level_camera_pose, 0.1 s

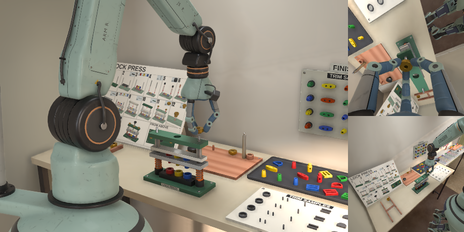R 57 416 1212, 0 100 1, -100 0 4, 23, tips 0 -20 146, 17 9 146, -16 9 146. Base. Camera 610, -1 30 95, 100 3 0
R514604553500600501400500504023t500500500i500500500m500500500 B500500500

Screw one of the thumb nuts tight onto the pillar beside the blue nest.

R514604553500600500400500504008t500512495i484491492m516491491
